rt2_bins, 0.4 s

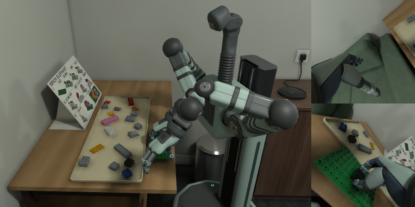R 354 -2 829, 1 1 -100, 96 -30 0, 26, tips 14 19 104, 19 57 105, 6 57 105, -8 36 46. L 467 338 1009, 0 -1 -100, -99 -15 0, 81, tips 13 10 103, 18 -89 104, 3 -89 105, -11 -90 102. Base. Camera 674 980 1586, -26 -84 -48, -96 29 0

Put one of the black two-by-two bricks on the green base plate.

0 128 127 127 128 128 128 221 128 128 128 128 128 128 128 128 128 128 128 128 128 128 128 128 128 128 0 128 128 128 128 128 128 128 128 128 128 128 128 128 128 128
